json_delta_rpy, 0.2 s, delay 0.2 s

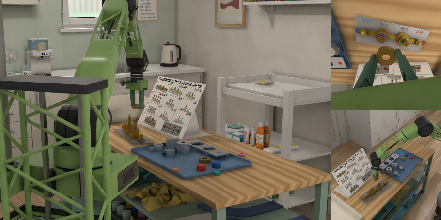R 1010 225 157, 0 0 -100, 40 92 0, 47. Base. Camera -1179 -705 628, 92 33 -20, 34 -94 0

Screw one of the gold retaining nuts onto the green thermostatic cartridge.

{"arm": {"position": {"x": 11.2, "y": 16.2, "z": -17.7}, "rotation": {"roll": -0.2, "pitch": 0.1, "yaw": 4.0}, "grip": 0.36}}
